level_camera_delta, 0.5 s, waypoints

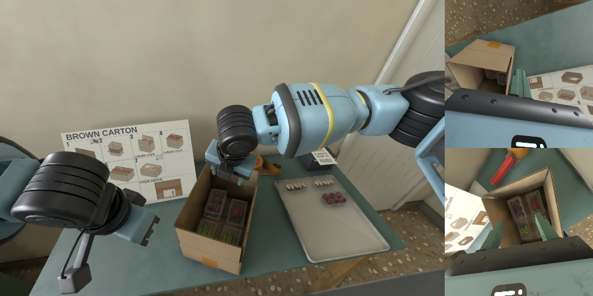R 16 387 341, -5 95 32, 91 17 -37, 66. L -160 378 179, 10 97 23, -94 2 34, 0. Base. Head -9 40. Camera 621, 0 64 76, 100 0 0

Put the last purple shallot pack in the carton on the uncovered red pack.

R682496531493555494500 L501499500500500500501
